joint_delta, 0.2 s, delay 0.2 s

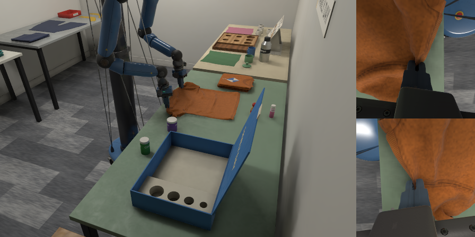R joints -29 -25 104 -4 -72 -78, 274 -126 24, 14 0 -99, 94 30 13, 4. L joints -20 -29 106 -3 -70 -87, 263 159 24, 14 0 -99, -94 32 -14, 4. Torso joints 801. Base. Camera 855 -1454 881, -30 78 -55, 94 35 -1

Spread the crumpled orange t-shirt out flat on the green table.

R500500500500500500526 L500500500500500500526 B500500500
